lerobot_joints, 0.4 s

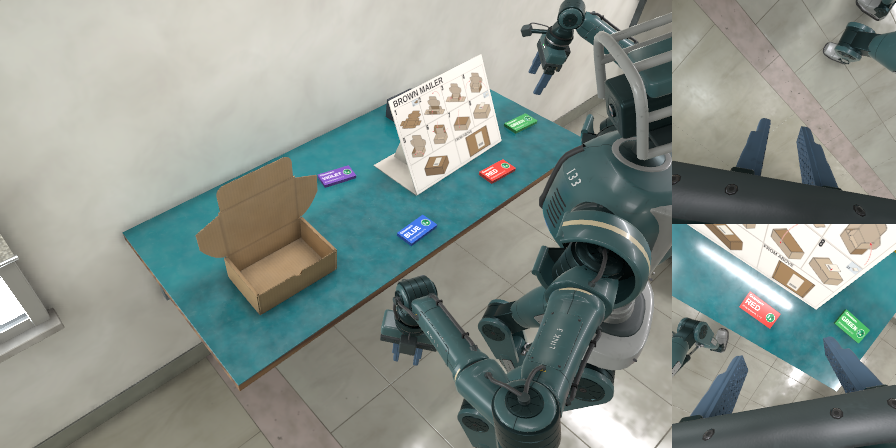R joints 122 105 -95 114 88 -108 -17, 302 -517 320, 18 -6 -98, 41 -90 13, 82. L joints 99 90 -117 130 79 -77 -34, 297 362 129, -1 1 -100, -97 -25 1, 30. Torso joints 443. Base. Camera 141 951 1128, 34 -61 -71, -88 -48 0
{"right_j1.pos": 122.4, "right_j2.pos": 105.0, "right_j3.pos": -94.7, "right_j4.pos": 114.2, "right_j5.pos": 88.3, "right_j6.pos": -107.7, "right_j7.pos": -16.7, "right_grip.pos": 75, "left_j1.pos": 99.1, "left_j2.pos": 89.8, "left_j3.pos": -117.0, "left_j4.pos": 130.2, "left_j5.pos": 78.5, "left_j6.pos": -77.3, "left_j7.pos": -33.6, "left_grip.pos": 27, "t1.pos": 442.9, "forward.pos": 0.0, "left.pos": 0.0, "turn_left.pos": 0.0}

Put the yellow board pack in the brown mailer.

{"right_j1.pos": 122.4, "right_j2.pos": 105.0, "right_j3.pos": -94.7, "right_j4.pos": 114.2, "right_j5.pos": 88.3, "right_j6.pos": -107.6, "right_j7.pos": -16.7, "right_grip.pos": 75, "left_j1.pos": 99.1, "left_j2.pos": 89.8, "left_j3.pos": -117.0, "left_j4.pos": 130.1, "left_j5.pos": 78.6, "left_j6.pos": -77.3, "left_j7.pos": -33.6, "left_grip.pos": 27, "t1.pos": 442.9, "forward.pos": -24.1, "left.pos": -72.3, "turn_left.pos": 3.5}
